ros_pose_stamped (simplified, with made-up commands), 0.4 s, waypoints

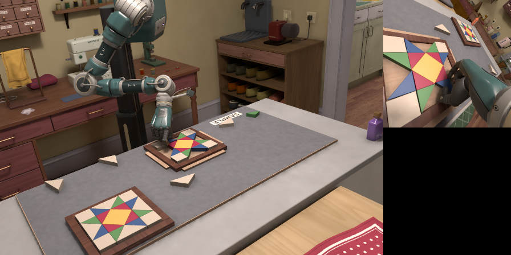R 203 -340 31, 0 0 -100, 6 -100 0, 15, tips 17 25 107, 17 66 108, 7 44 69, -10 41 62, -22 40 56. Base. Camera 631 -1502 664, -25 87 -42, 97 23 -9
pose: {position: {x: 0.2028, y: -0.3403, z: 0.0312}, orientation: {x: -1.000, y: -0.029, z: 0.002, w: 0.002}}
gripper: {position: 0.0154}
thumb: {thumb_x: 0.0172, thumb_y: 0.0246, thumb_z: 0.1068}
index: {index_x: 0.0172, index_y: 0.0664, index_z: 0.1080}
middle: {middle_x: 0.0065, middle_y: 0.0436, middle_z: 0.0692}
ring: {ring_x: -0.0095, ring_y: 0.0408, ring_z: 0.0620}
little: {little_x: -0.0215, little_y: 0.0403, little_z: 0.0557}
base: {forward: 0.0000, left: 0.0000, turn_left: 0.000}

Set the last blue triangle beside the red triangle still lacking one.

gripper: {position: 0.0178}
thumb: {thumb_x: 0.0172, thumb_y: 0.0225, thumb_z: 0.1067}
index: {index_x: 0.0172, index_y: 0.0685, index_z: 0.1082}
middle: {middle_x: 0.0065, middle_y: 0.0436, middle_z: 0.0694}
ring: {ring_x: -0.0096, ring_y: 0.0401, ring_z: 0.0624}
little: {little_x: -0.0212, little_y: 0.0398, little_z: 0.0560}
